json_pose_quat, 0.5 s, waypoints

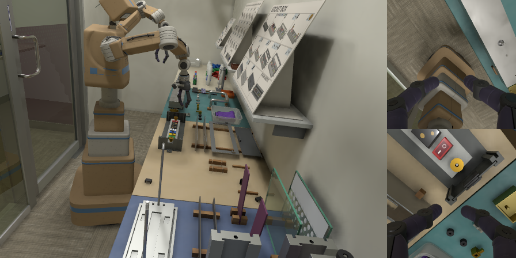R 437 -246 121, 9 -2 -100, -45 89 -6, 24, tips 0 -21 146, 0 20 147. L 350 235 281, 0 0 -100, 70 -71 0, 32, tips 0 24 146, 0 -24 147. Base. Camera 81 -1691 627, 26 88 -40, 96 -23 12
{"right": {"position": [0.437, -0.246, 0.121], "rotation": [0.043, -0.232, 0.972, -0.022], "gripper": 0.024, "thumb": [0.000, -0.021, 0.146], "index": [0.000, 0.020, 0.147]}, "left": {"position": [0.350, 0.235, 0.281], "rotation": [0.000, -0.925, -0.380, 0.001], "gripper": 0.032, "thumb": [0.000, 0.024, 0.146], "index": [0.000, -0.024, 0.147]}, "base": [0.000, 0.000, 0.000]}

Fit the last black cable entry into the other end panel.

{"right": {"position": [0.450, -0.253, 0.119], "rotation": [0.054, -0.311, 0.948, -0.030]}, "left": {"thumb": [0.000, 0.025, 0.146]}}
